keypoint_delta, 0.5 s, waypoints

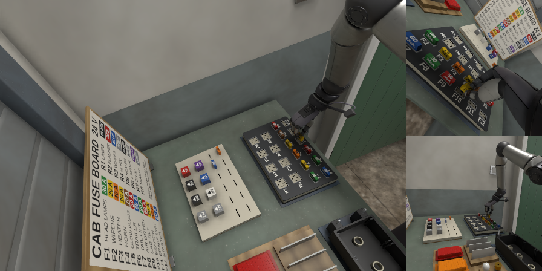R 213 664 494, -1 100 0, -95 -1 -32, 0, tips 13 30 105, 13 48 105, 6 38 55, -8 35 49. Base. Camera 737, -15 77 63, 98 19 0

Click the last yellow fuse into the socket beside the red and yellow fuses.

R499503500501499501501499501t501507498i501493498r500500500 B500500500
